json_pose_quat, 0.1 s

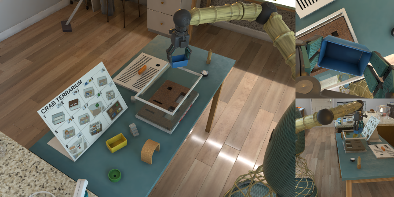R 760 -199 244, 0 -1 -100, -68 -73 1, 89. Base. Camera 303 890 1102, 36 -61 -71, -86 -51 0
{"arm": {"position": [0.760, -0.199, 0.244], "rotation": [0.004, 0.930, -0.367, 0.002], "gripper": 0.089}, "base": [0.000, 0.000, 0.000]}

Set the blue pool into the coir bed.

{"arm": {"position": [0.745, -0.156, 0.224], "rotation": [0.001, 0.954, -0.301, -0.001], "gripper": 0.086}}
